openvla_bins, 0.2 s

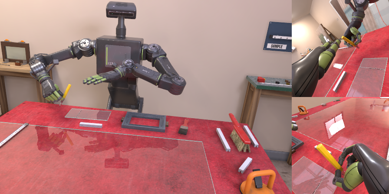R -428 20 1293, 57 72 39, 18 36 -92, 5, tips 19 28 108, 22 52 108, 7 45 62, -10 43 56, -22 42 51. L -258 -31 1345, -41 91 2, 64 28 71, 29, tips 55 -104 75, 27 -143 97, 5 -153 102, -18 -145 97, -40 -124 84. Base. Camera 593, 7 -94 -35

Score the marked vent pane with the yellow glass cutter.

106 129 130 120 114 166 0 128 128 128 128 128 128 128 128 128 128 128 128 128 128 128 128 128 128 128 128 128 78 128 128 128 128 128 128 128 128 128 128 128 128 128 128 128 128 128 128
